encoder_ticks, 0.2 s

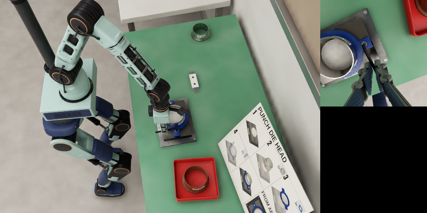R joints 19 24 -10 120 5 36 151, 398 -197 91, 1 -2 -100, -5 -100 2, 9. Torso joints 339. Base. Camera 446 -937 1446, -4 53 -85, 100 -6 -8
2263,2317,1936,3410,2108,2460,3764,9,339,0,0,2048

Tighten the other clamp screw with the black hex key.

2277,2317,1957,3410,2130,2477,3731,0,339,0,0,2048
